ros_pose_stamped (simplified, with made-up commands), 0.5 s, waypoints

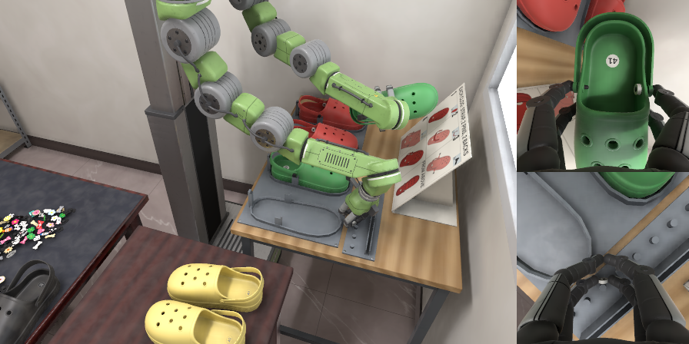R 543 -188 21, -23 20 -95, 66 75 0, 0, tips 18 -5 147, 18 9 147, -18 15 147, -18 -14 147. L 575 147 209, -7 88 -48, -32 44 84, 110, tips 18 76 141, 18 -50 150, -18 -41 148, -18 66 143. Base. Camera 571 -1011 898, -28 70 -66, 94 34 -3
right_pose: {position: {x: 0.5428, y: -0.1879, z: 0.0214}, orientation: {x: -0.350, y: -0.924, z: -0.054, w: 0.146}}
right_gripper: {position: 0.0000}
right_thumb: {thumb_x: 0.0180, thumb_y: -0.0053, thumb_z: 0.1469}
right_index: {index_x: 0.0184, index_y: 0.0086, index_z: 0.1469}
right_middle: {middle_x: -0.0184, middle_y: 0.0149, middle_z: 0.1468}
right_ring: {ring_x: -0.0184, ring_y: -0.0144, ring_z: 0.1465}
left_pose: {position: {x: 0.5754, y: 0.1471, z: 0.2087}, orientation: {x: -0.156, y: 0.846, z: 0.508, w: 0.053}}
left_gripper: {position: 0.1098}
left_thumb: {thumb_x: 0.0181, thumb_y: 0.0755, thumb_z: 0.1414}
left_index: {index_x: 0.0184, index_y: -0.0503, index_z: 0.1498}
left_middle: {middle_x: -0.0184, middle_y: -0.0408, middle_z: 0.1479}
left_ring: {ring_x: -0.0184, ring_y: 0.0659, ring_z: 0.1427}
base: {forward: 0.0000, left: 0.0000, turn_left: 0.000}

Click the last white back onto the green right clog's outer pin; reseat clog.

right_pose: {position: {x: 0.5421, y: -0.1882, z: 0.0288}, orientation: {x: -0.350, y: -0.923, z: -0.054, w: 0.148}}
right_gripper: {position: 0.0002}
right_thumb: {thumb_x: 0.0180, thumb_y: -0.0014, thumb_z: 0.1450}
right_index: {index_x: 0.0184, index_y: 0.0033, index_z: 0.1441}
right_middle: {middle_x: -0.0184, middle_y: 0.0089, middle_z: 0.1448}
right_ring: {ring_x: -0.0184, ring_y: -0.0084, ring_z: 0.1445}
left_pose: {position: {x: 0.5756, y: 0.1468, z: 0.2089}, orientation: {x: -0.157, y: 0.845, z: 0.508, w: 0.054}}
left_gripper: {position: 0.0945}
left_thumb: {thumb_x: 0.0181, thumb_y: 0.0145, thumb_z: 0.1424}
left_index: {index_x: 0.0184, index_y: 0.0207, index_z: 0.1238}
left_middle: {middle_x: -0.0184, middle_y: 0.0198, middle_z: 0.1182}
left_ring: {ring_x: -0.0184, ring_y: -0.0141, ring_z: 0.1227}
base: {forward: -0.0001, left: 0.0000, turn_left: 0.000}
